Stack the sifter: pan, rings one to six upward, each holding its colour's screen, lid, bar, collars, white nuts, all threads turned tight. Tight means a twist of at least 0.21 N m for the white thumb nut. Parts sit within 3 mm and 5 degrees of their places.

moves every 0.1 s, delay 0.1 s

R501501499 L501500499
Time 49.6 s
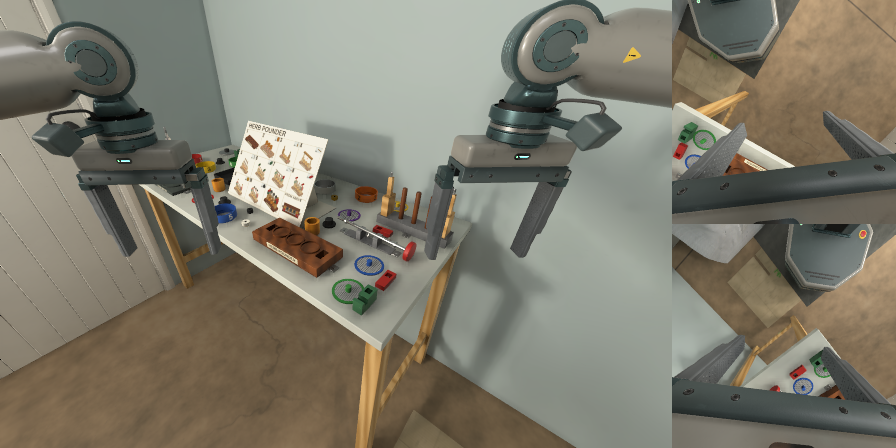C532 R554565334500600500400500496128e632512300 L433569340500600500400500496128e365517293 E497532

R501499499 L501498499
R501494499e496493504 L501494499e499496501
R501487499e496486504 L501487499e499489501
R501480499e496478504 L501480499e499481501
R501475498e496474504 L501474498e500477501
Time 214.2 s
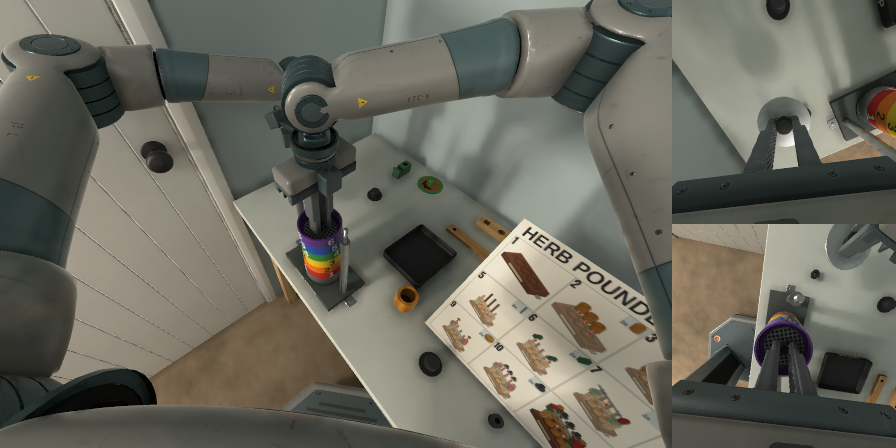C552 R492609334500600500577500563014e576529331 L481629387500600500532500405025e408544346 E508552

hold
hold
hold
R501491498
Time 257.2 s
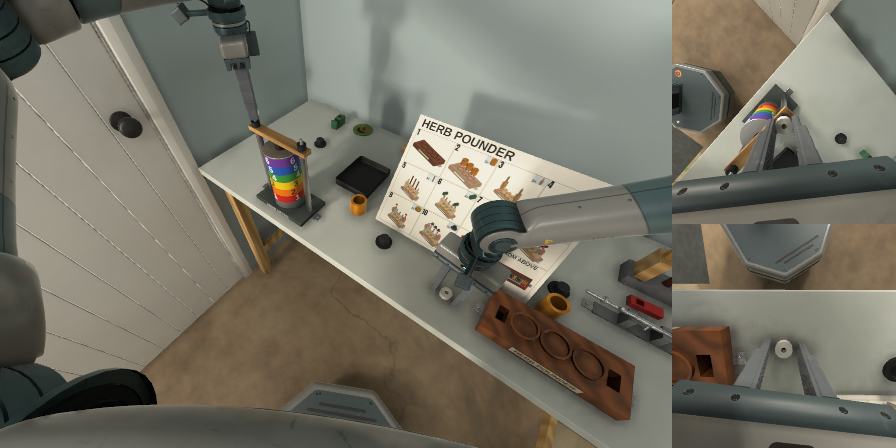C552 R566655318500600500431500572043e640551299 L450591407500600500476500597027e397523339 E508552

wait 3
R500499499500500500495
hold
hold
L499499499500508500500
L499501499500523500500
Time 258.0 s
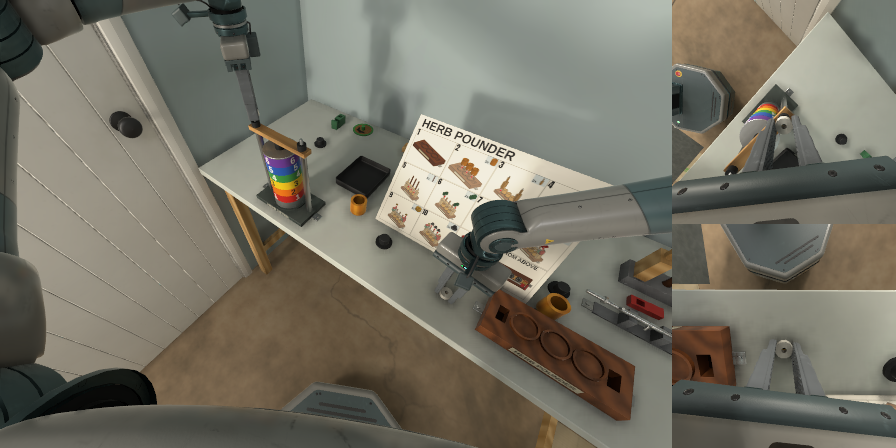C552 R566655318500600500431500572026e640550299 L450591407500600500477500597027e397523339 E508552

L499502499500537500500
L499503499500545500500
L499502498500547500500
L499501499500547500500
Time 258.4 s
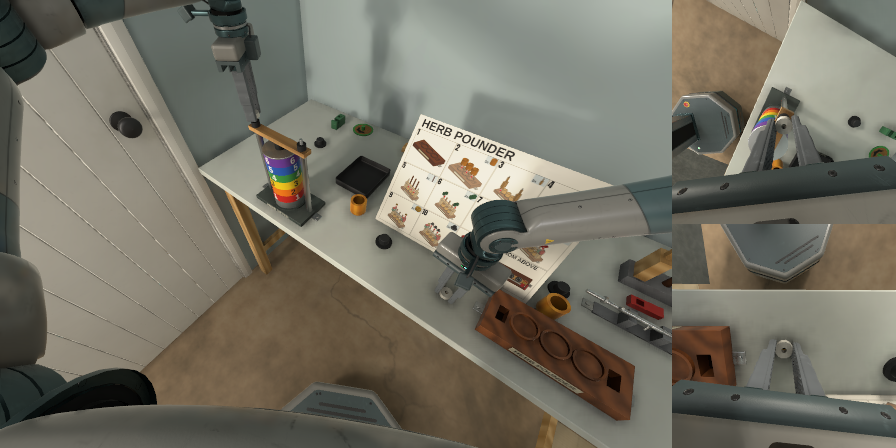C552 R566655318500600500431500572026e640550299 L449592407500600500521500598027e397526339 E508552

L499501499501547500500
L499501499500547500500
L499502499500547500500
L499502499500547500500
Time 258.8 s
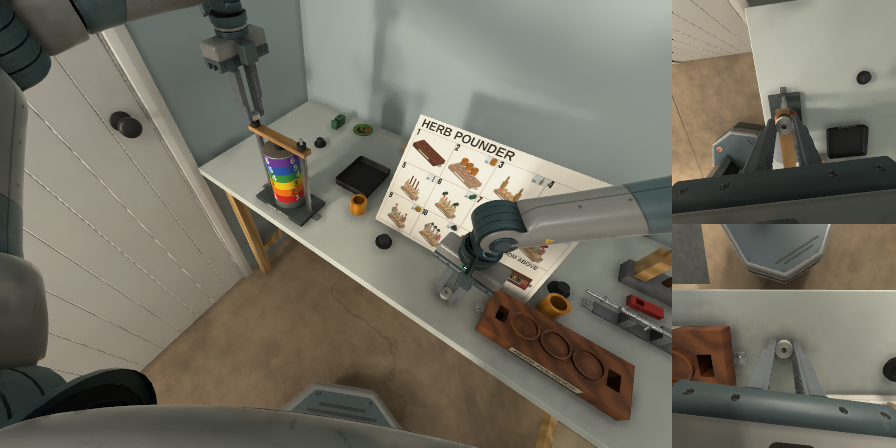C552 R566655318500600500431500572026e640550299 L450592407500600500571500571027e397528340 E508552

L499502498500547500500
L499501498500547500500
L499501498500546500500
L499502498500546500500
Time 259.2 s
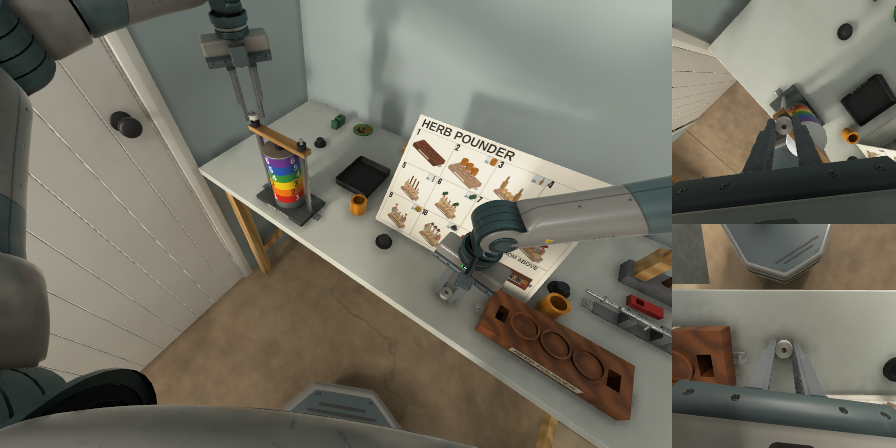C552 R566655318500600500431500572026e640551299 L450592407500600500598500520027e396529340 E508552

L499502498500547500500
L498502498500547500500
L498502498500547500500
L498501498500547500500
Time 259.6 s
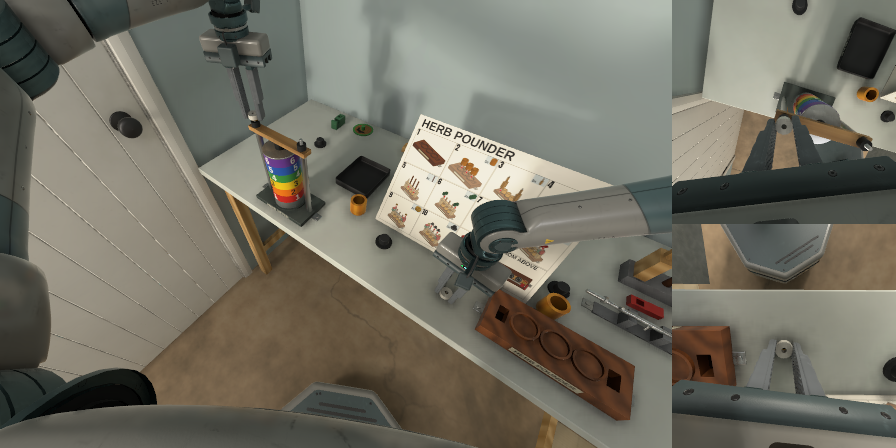C552 R566655318500600500431500572026e640550299 L450592407500600501593500464027e396531340 E508552

L498502498499547500500
L498502498499547501500
L498502498500547501500
L498502499500547501500
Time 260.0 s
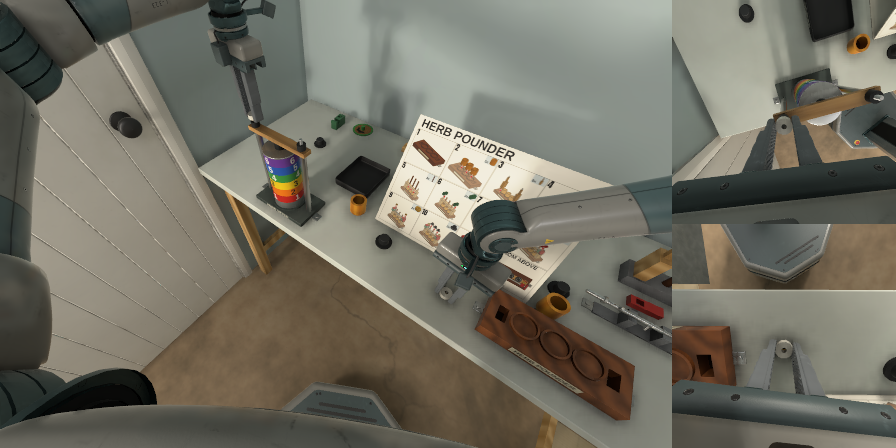C552 R566655318500600500431500572026e640550299 L450592407500600500558500419027e396532340 E508552

L498501499500547500500
L498502499500547500500
R499499500 L498502499500547500500
L498502499500547501500
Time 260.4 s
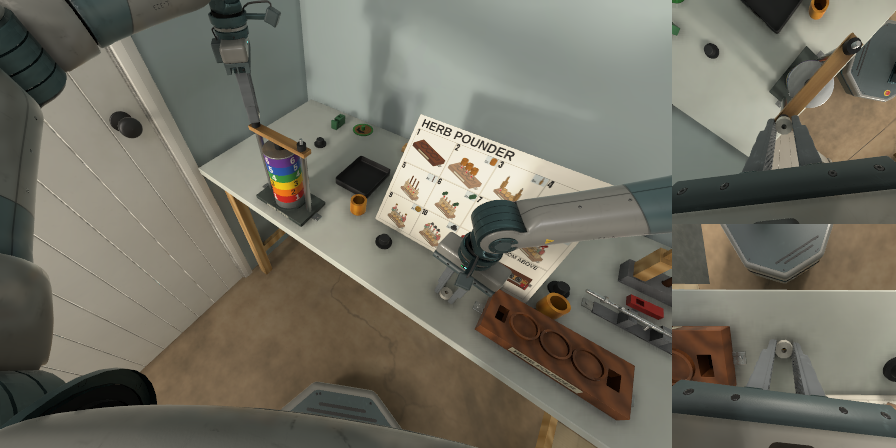C552 R566655318500600500431500572026e640550299 L450592407500600500504500400027e396534341 E508552

L498502499500547501500
L498502499500546501500
L498502499500546501500
L498502499500547500500
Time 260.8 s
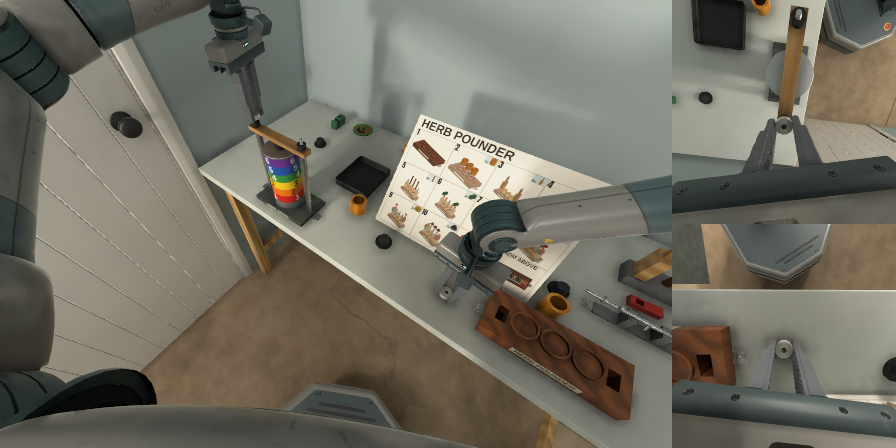C552 R566655318500600500431500572026e640550299 L450592407500600500449500414027e396535341 E508552

L498502499500547500500
L498502499500547500500
L498502499500547501500
L498502499500547501500
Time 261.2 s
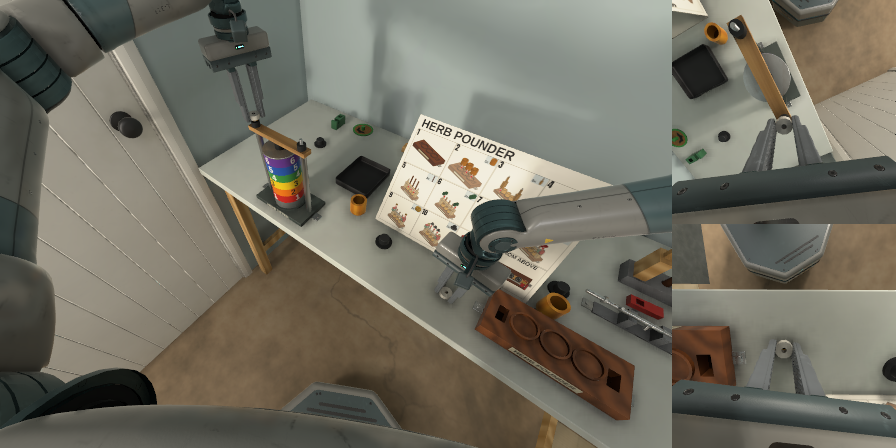C552 R566655318500600500431500572026e640550299 L450592407501600500410501456027e396536341 E508552

L498502499500547501500
L498502499500547501500
L498502499500547501500
L498502499500546501500
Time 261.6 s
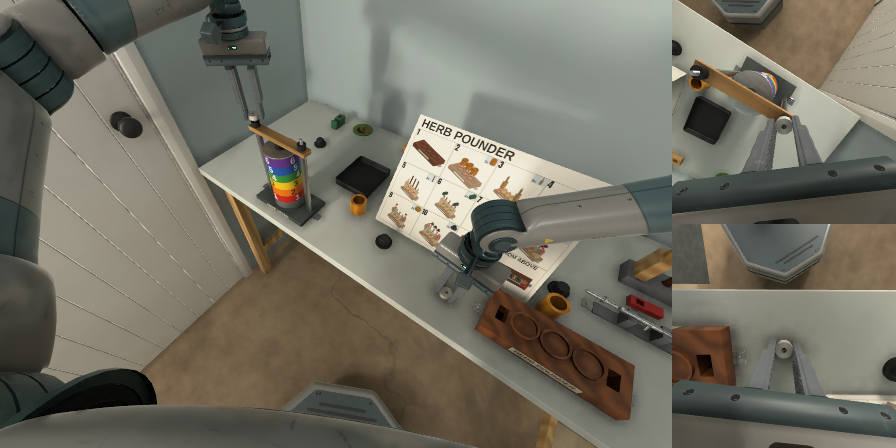C552 R566655318500600500431500572026e640550299 L450592407500600500401500512027e396537341 E508552

L498502499500535501500
L499502499500520500500
hold
hold
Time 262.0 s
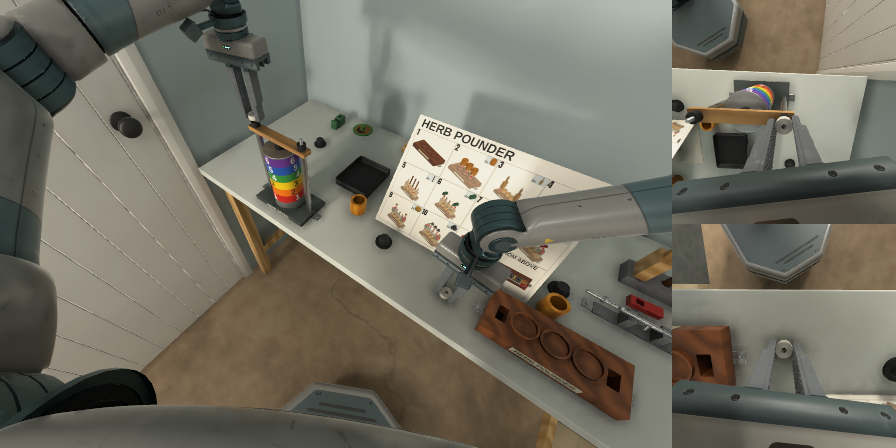C552 R566655318500600500431500572026e640550299 L450592407500600500412500548027e396537341 E508552

hold
L499499499500500500500
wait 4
L499499499500500500500
hold
hold
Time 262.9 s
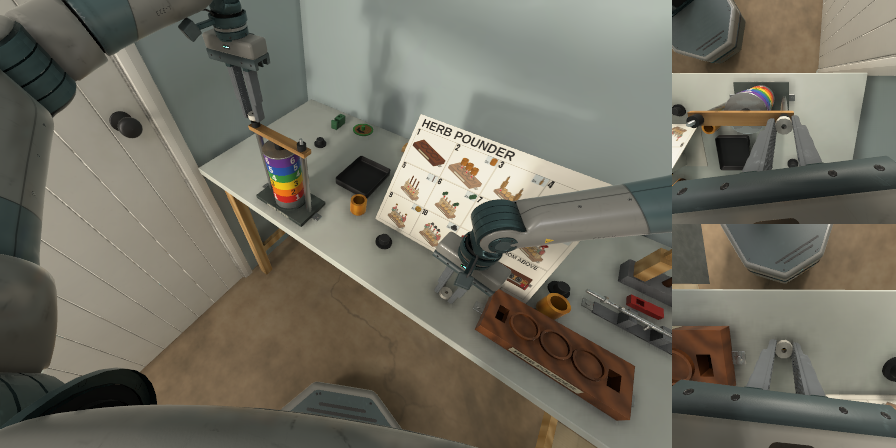C552 R566655318500600500431500572026e640550299 L450592407500600500413500550027e396537341 E508552

hold
L500499499500499500511
hold
L500499498
hold
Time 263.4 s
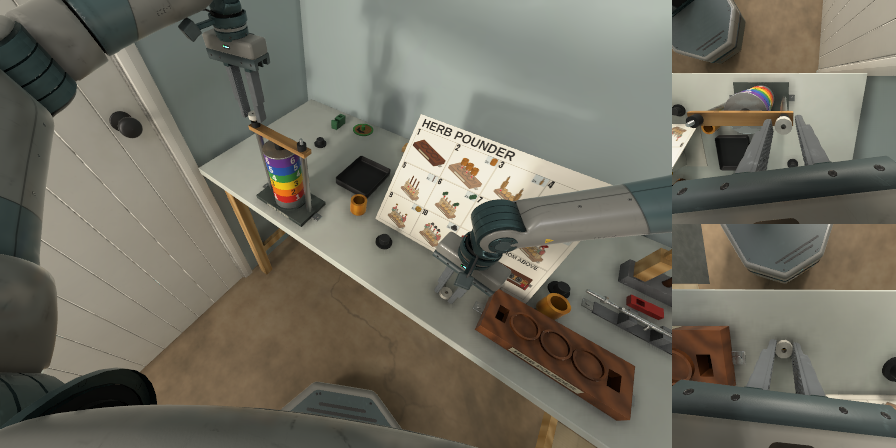C552 R566655318500600500431500572026e640550299 L450592407500600500413500549038e396537341 E508552

L500499498500492500500
L500500499500474500500
L500501500500456500500
L499502499500443500500
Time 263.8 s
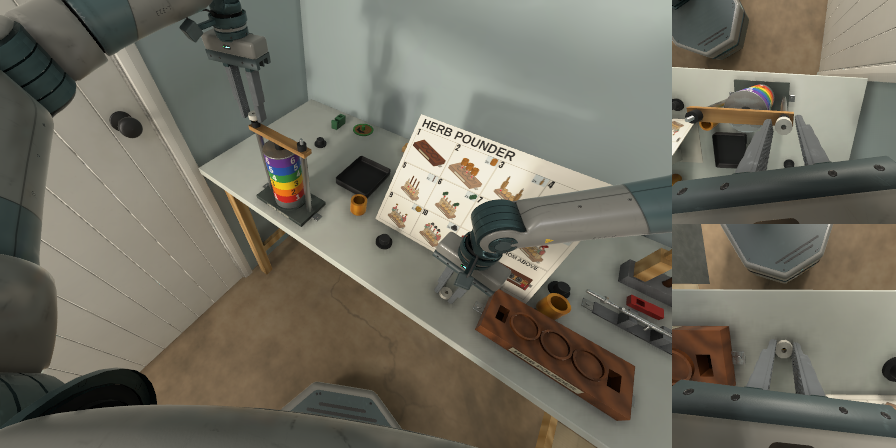C552 R566655318500600500431500572026e640550299 L450593407500600500406500533038e396537341 E508552

L499501499500436500500
L500500499500433500500
L500499499500431500500
L501498499500431500500
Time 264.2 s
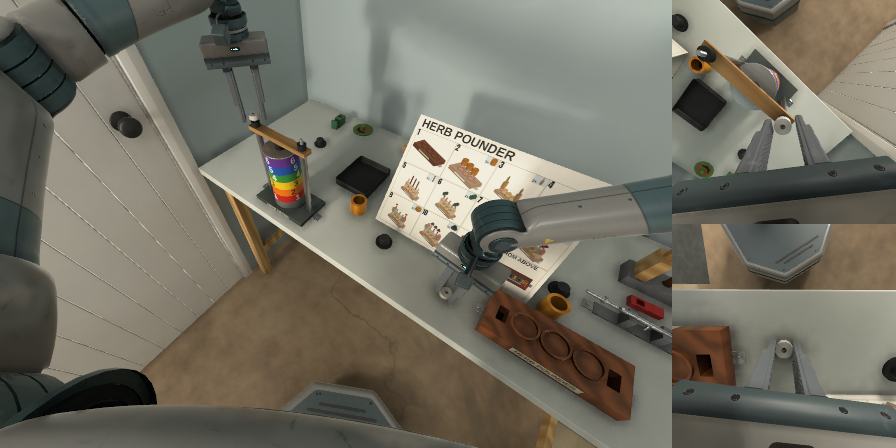C552 R566655318500600500431500572026e640550299 L449593407500600500409500457038e396538341 E508552

L500498498500431500500e503496501
L500499498500432500500
L500499499500432500500
L500498499500431500500
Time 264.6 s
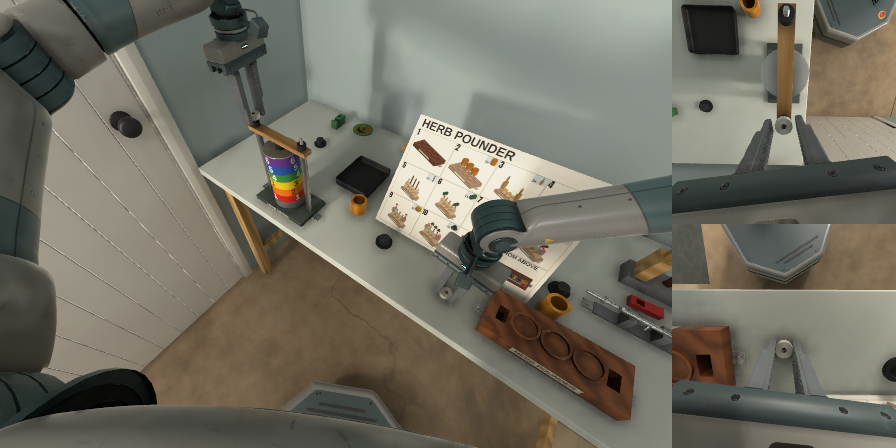C552 R566655318500600500431500572026e640550299 L450593407500600500472500404038e396536341 E508552

L500499499500431500500
L500499498500431500500
L500499498500432500500
L500499498500431500500e503495501
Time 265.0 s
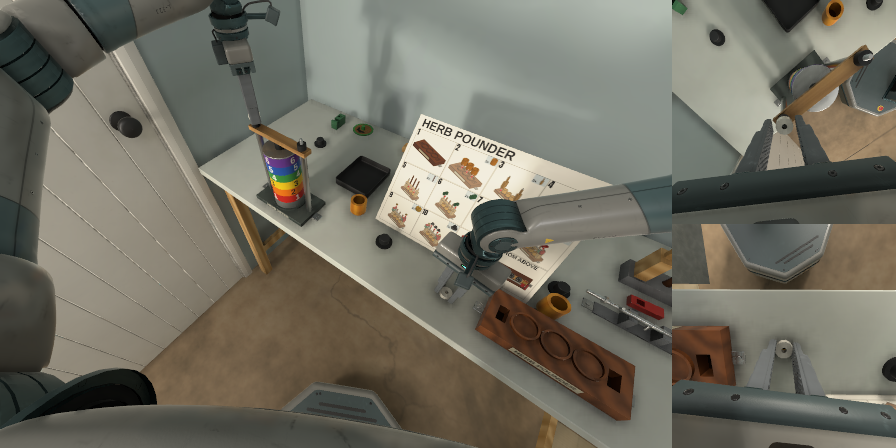C552 R566655318500600500431500572026e640550299 L450593407500600500553500415038e396536341 E508552

L500499499500431500500
L500499499501431501500
L500498499501432501500
L500498499500432500500
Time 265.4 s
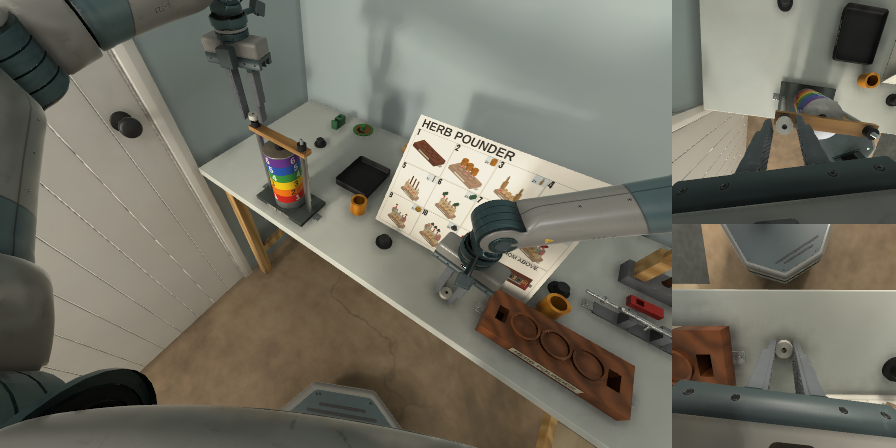C552 R566655318500600500431500572026e640550299 L450593407500600500599500483038e396534341 E508552

L500498499500431500500
L500499499500431500500
L500499499500431500500
L500499498500432500500
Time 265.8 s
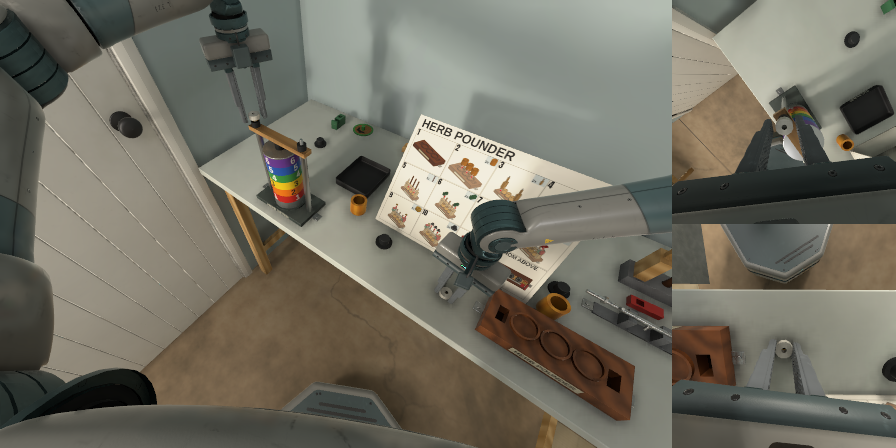C552 R566655318500600500431500572026e640550299 L450593407500600500578500563038e396533341 E508552

L500499498500431500500e503495500
L500499498500431500500
L500499499501431500500
L500498499500432500500
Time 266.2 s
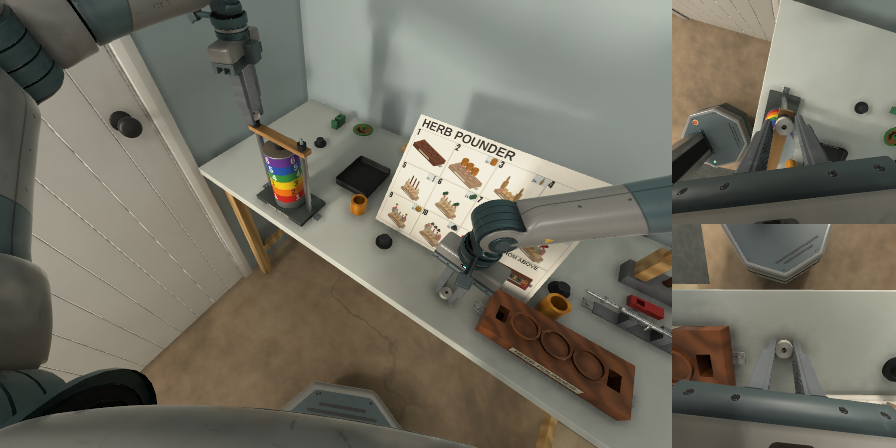C552 R566655318500600500431500572026e640550299 L450593407500600500505500600038e396531340 E508552

L500499499500446500500
L500499499500469500486
hold
hold
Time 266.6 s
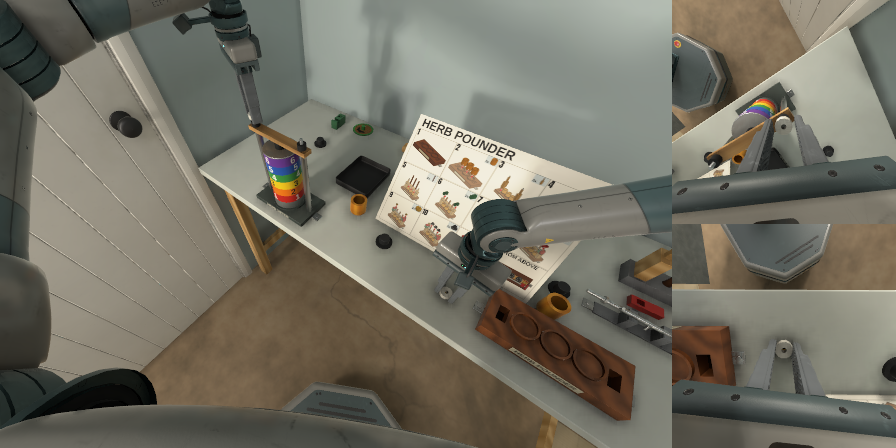C552 R566655318500600500431500572026e640550299 L450593407500600500449500586027e396531340 E508552

L500499499500514500500
L500499499500537500495
L500499499500557500500
L500499499500567500500
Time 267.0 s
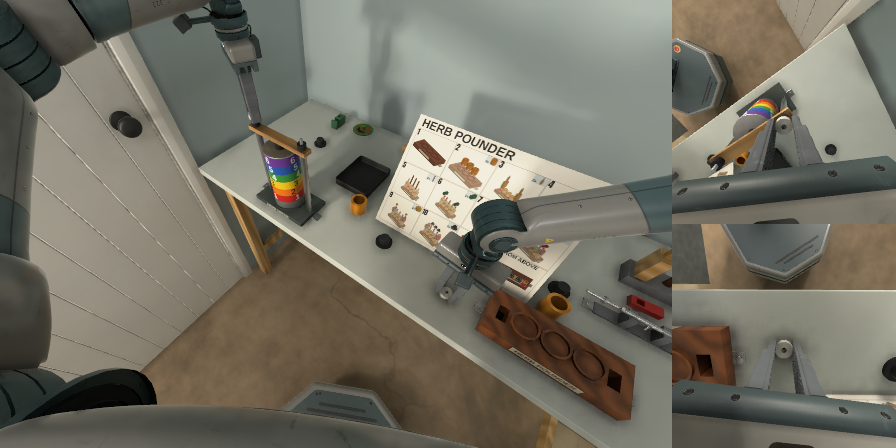C552 R566655318500600500431500572026e640550299 L450593407500600500472500596027e396531340 E508552

L500499499500569500500
L500499499500569500500e503503502
L500499499500569500500
L500499499500569500500
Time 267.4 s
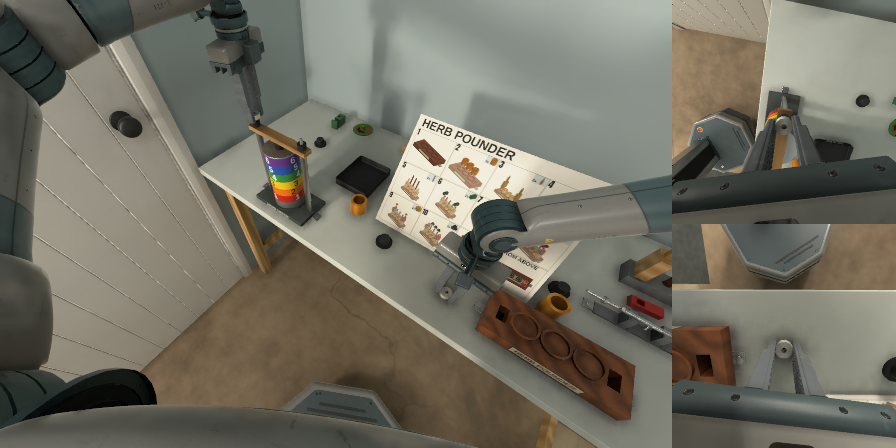C552 R566655318500600500431500572026e640550299 L450593407500600500553500585027e396533341 E508552

L500499499500569500500
L500499499500569500500
L500499499500569500500
L500499499500569500500
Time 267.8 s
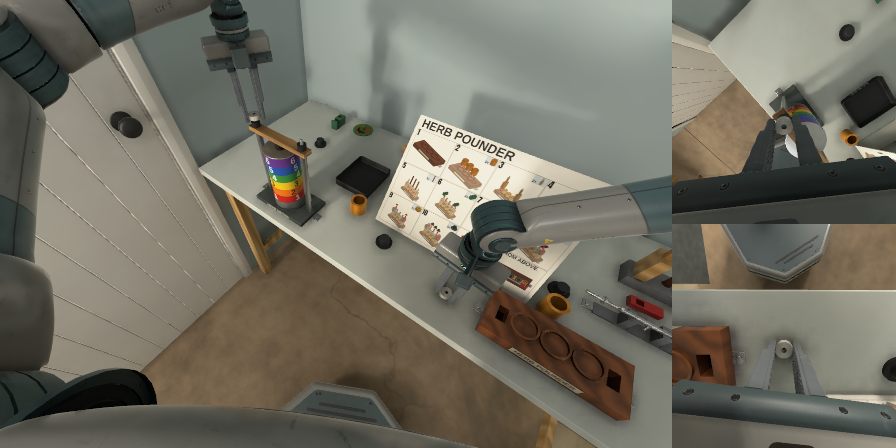C552 R566655318500600500431500572026e640551299 L450593407500600500599500516027e396535341 E508552

L500499499500569500500
L500499499500569500500e503501501
L500499499500569500500
L500499499500570500500
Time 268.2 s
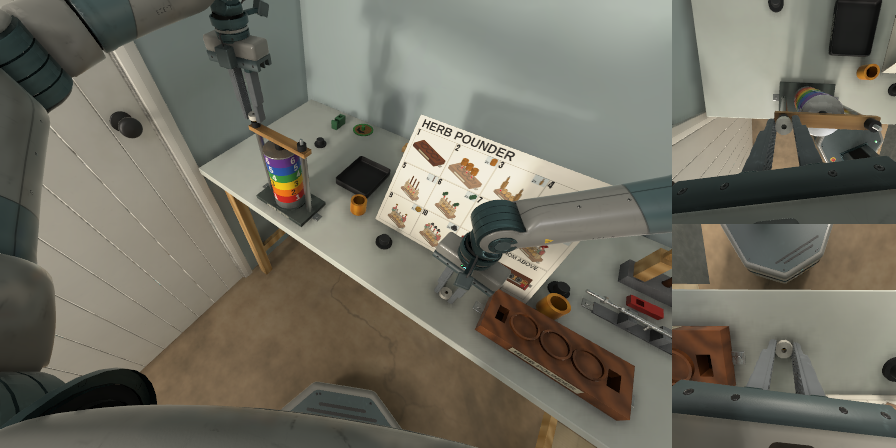C552 R566655318500600500431500572026e640550299 L450593407500600500578500437027e396535341 E508552

L500499499500570500500
L500499499500569500500
L500499499500569500500
L500499499500569500500
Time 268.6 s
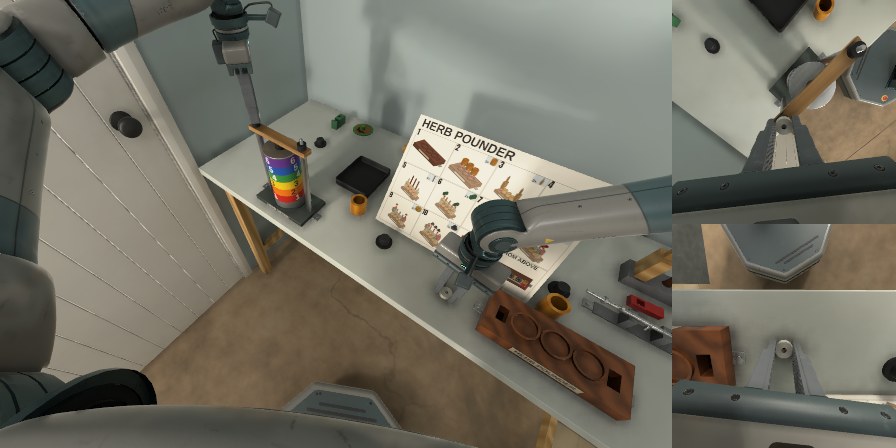C552 R566655318500600500431500572026e640550299 L450593407500600500504500400027e396536341 E508552

L500499499500569500500
L500499499500569500500
L500499499500569500500e503499501
L500499499500569500500
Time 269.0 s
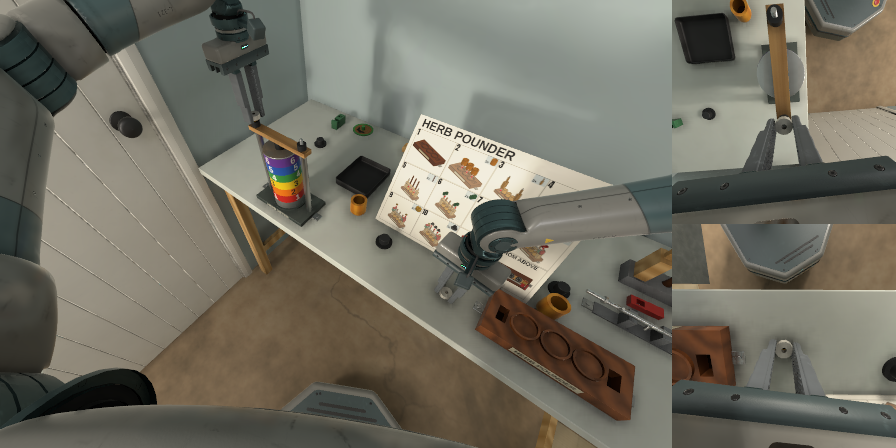C552 R566655318500600500431500572026e640550299 L450593407500600500427500431027e396537341 E508552

L500499499500569500500
L500499499500569500500
L500499499500569500500
L500499499500561500500
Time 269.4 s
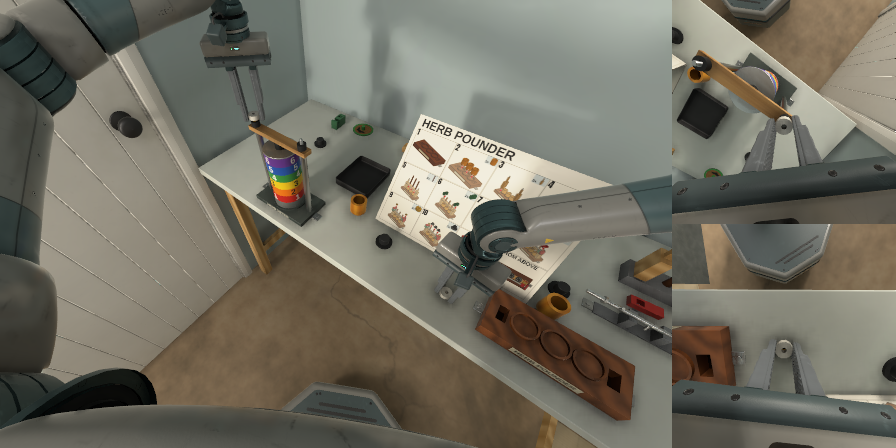C552 R566655318500600500431500572026e640550299 L450593407500600500400500509027e396537341 E508552

L500499499500539500500
hold
hold
L500499499500501500500
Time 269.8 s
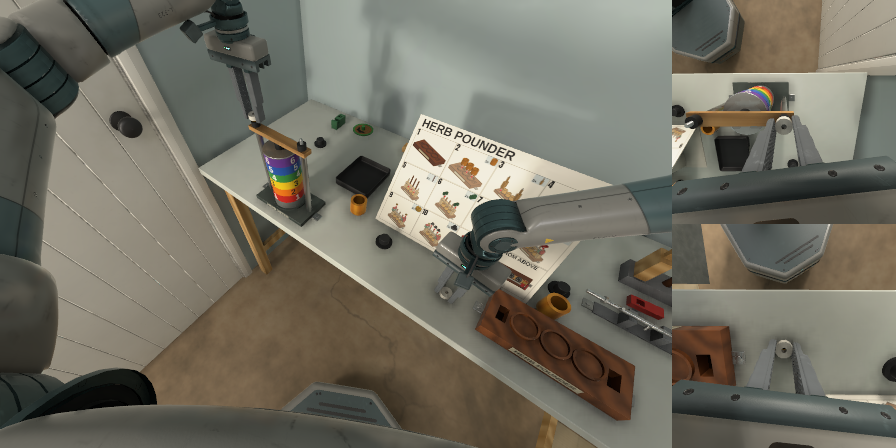C552 R566655318500600500431500572026e640550299 L450593407500600500414500551027e396538341 E508552

hold
hold
L500499499500500500510
hold
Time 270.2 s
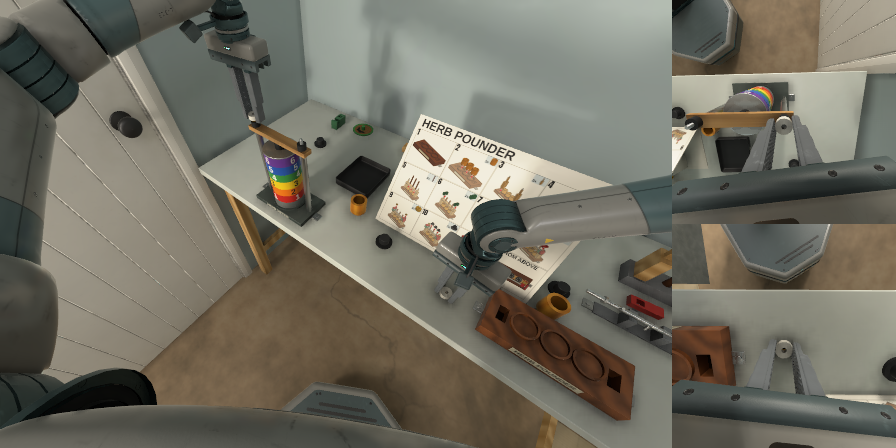C552 R566655318500600500431500572026e640550299 L450593407500600500414500552029e396538341 E508552

hold
hold
L499499498500491500500
L499499498500469500500
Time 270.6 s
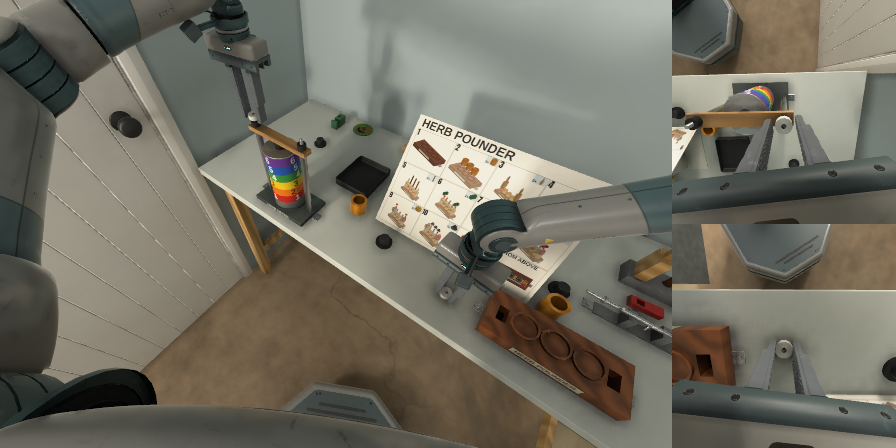C552 R566655318500600500431500572026e640550299 L450593407500600500413500550037e396538341 E508552

L500499498500448500500
L500499499500436500500
L500499499500432500500e503498501
L500499499501431500500
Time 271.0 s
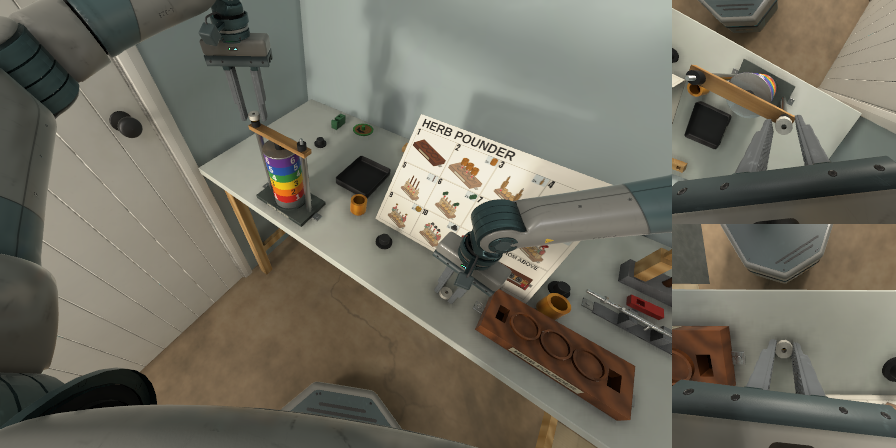C552 R566655318500600500431500572026e640550299 L450593407499600500402499482037e396538341 E508552

L500499499501431500500
L500499498501431500500
L500499499500431499500
L500499499500431499500e503497501
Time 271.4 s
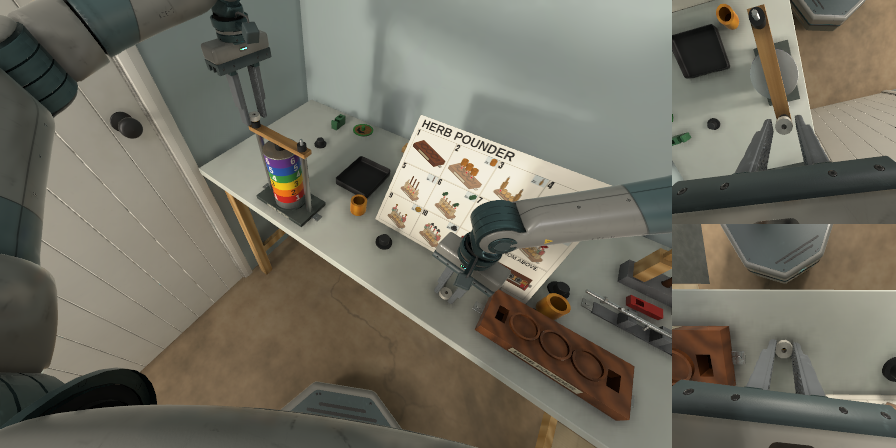C552 R566655318500600500431500572026e640551299 L450593407499600500448500414037e396537341 E508552

L500499499500431499500
L500498499500431500500
L500498498500431500500
L500499498500431500500
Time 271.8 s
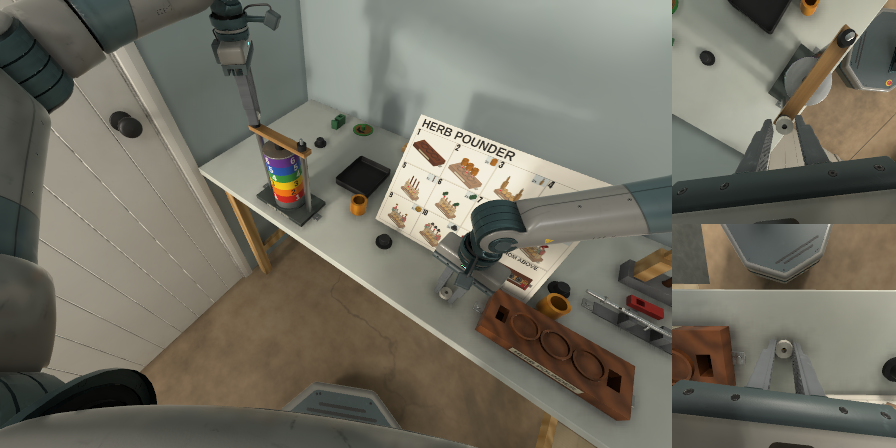C552 R566655318500600500431500572026e640550299 L450593407500600500530500405037e396536341 E508552

L500499498500431500500
L500499499500431500500
L500499499500431500500e503497501
L500499499500432500500
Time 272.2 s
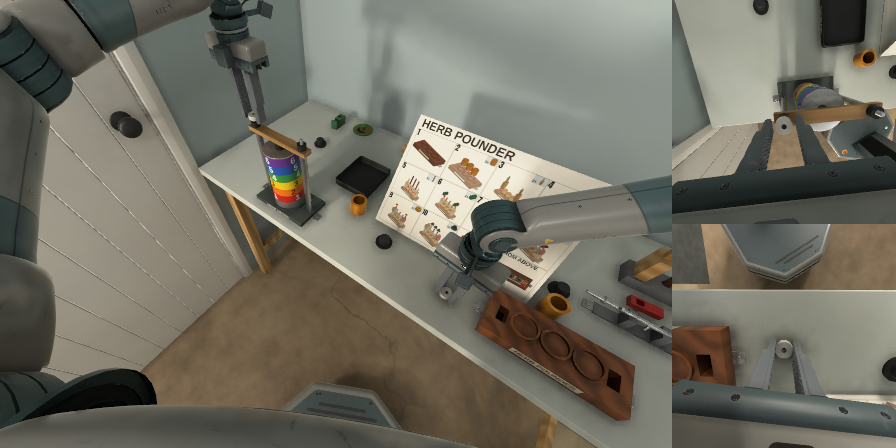C552 R566655318500600500431500572026e640550299 L450593407500600500591500460037e396535341 E508552

L500499499501432501500
L499499499501431501500
L500499499500431500500
L500498499500431500500e503497500
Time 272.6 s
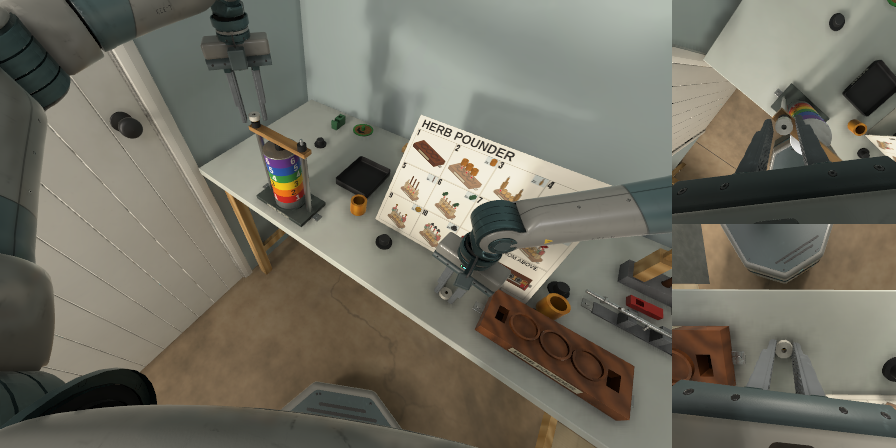C552 R566655318500600500431500572026e640551299 L450594407500600500591500541037e396534341 E508552

L500499499500431500500
L500499498500431500500
L500499498500431500500
L500499498500431500500e503495500
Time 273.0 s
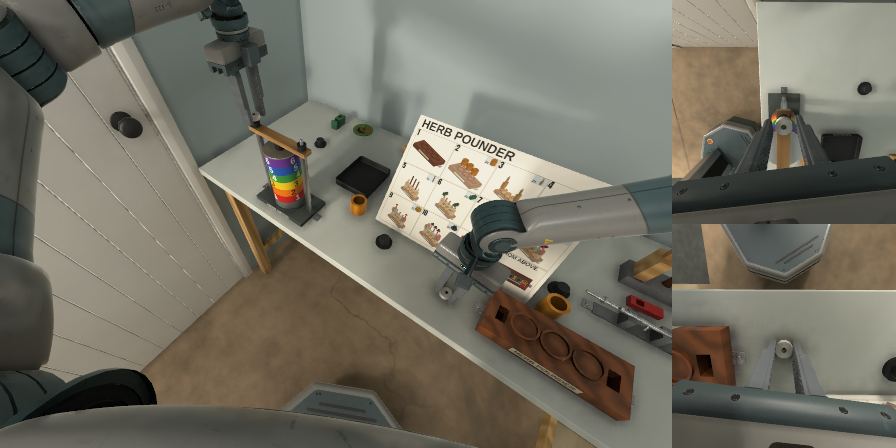C552 R566655318500600500431500572026e640551299 L450593407500600500529500596037e396533340 E508552

L500499499500431500500
L500499499500435500500e504492500
L500498499500455500500
L500499499500477500486
